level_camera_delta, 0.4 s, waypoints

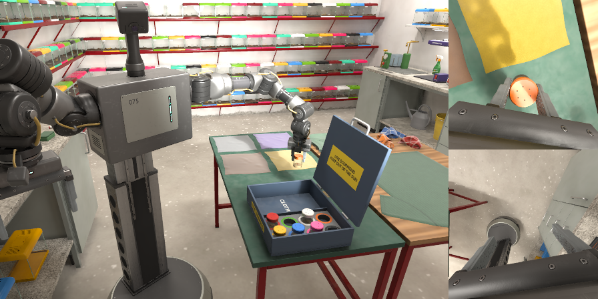R -355 360 470, 0 100 0, -73 0 -68, 110. L 389 708 1418, 10 97 24, 93 0 -37, 45. Base. Camera 799, 0 42 91, 100 0 0

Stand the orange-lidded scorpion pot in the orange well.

R500500500 L493441488500503500490 B500500500
